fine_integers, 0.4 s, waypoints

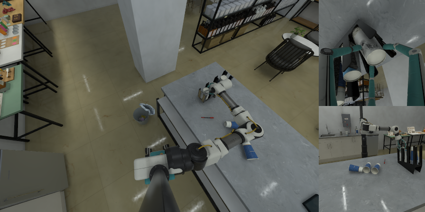R 599 -610 1109, 43 -3 -90, 71 62 32, 69, tips 0 -39 198, 36 21 198, -36 21 198. Base. Head -9 63. Camera 36 -23 2039, 45 -6 -89, -15 -99 -1
59938,-61046,110865,11870,24444,2238,6870,0,-3878,19822,3619,2058,19839,-3630,2083,19848,0,0,0,-1515,11005

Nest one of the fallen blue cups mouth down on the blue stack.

59847,-60739,111712,11867,24438,2238,7194,0,-4166,19922,3791,2164,19871,-3630,2083,19948,5,-7,0,-1517,10984
